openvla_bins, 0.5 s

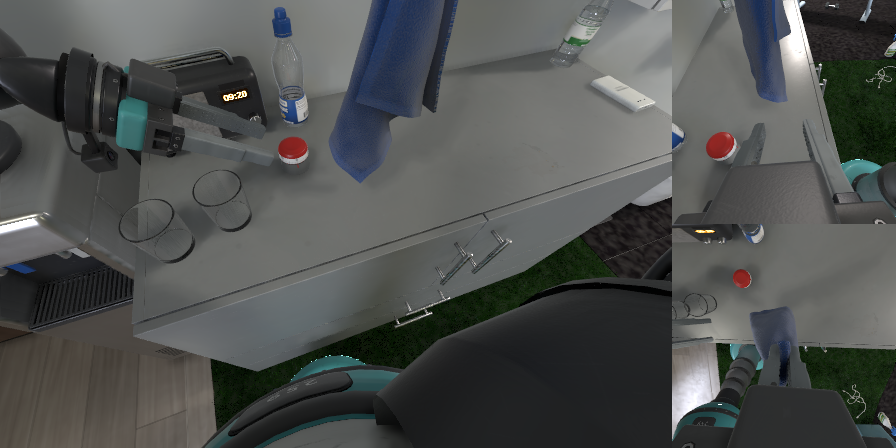R 83 -335 186, 0 49 87, 96 -25 14, 7. L -99 -103 342, 77 8 63, 33 80 -50, 42. Camera 1299, 0 -53 -84

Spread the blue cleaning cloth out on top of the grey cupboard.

128 128 128 128 128 128 19 128 128 128 128 128 128 134
